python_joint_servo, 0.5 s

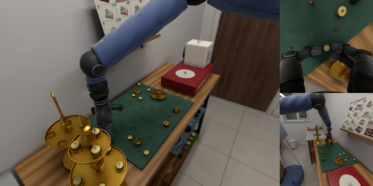R joints 102 23 -125 89 -59 11 31, 835 -127 815, 0 0 -100, -58 81 0, 26, tips 0 -25 159, 15 24 160, -15 24 160. Torso joints 684. Base. Camera 421 186 1373, 47 -67 -57, -84 -55 -5
arm.servo_j([1.782, 0.395, -2.187, 1.562, -1.037, 0.195, 0.541])
arm.gripper.move(0.026)
arm.move_thumb(0.000, -0.025, 0.159)
arm.move_index(0.015, 0.024, 0.160)
arm.move_middle(-0.015, 0.024, 0.160)
torso.move(0.684)
base.move(0.000, 0.000, 0.000)

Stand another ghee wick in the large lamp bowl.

arm.servo_j([1.763, 0.387, -2.204, 1.549, -1.010, 0.183, 0.538])
arm.move_thumb(0.000, -0.025, 0.158)
arm.move_index(0.015, 0.023, 0.160)
